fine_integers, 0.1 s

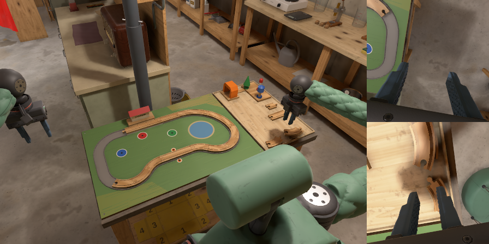R 499 -563 126, 0 0 -100, -100 -2 0, 25. L 621 478 364, 0 0 -100, -1 100 0, 54. Base. Camera -121 265 965, 67 -29 -68, -41 -91 -2
49882,-56334,12634,-22415,21999,28,2517,62110,47819,36444,160,-31390,30,5448,0,0,0

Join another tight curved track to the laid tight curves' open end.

49391,-61117,9886,-21835,22572,40,5417,62057,47762,36503,159,-31394,12,5448,-8,-4,2
